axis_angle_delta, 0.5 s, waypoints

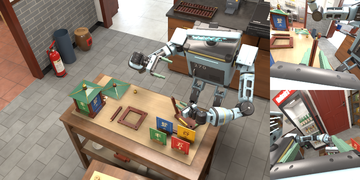R 476 -149 479, -10 98 -18, 96 5 -28, 110. L 457 -63 169, -38 -90 -22, -92 39 -1, 28. Base. Camera 1603 400 1609, -56 -41 -72, -51 86 -9

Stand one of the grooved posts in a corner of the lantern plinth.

right position: 0.0 -0.1 0.0; rotation: 0.00 -0.26 -0.97 0.1
left position: -0.1 0.2 3.4; rotation: 0.99 -0.15 0.00 1.6
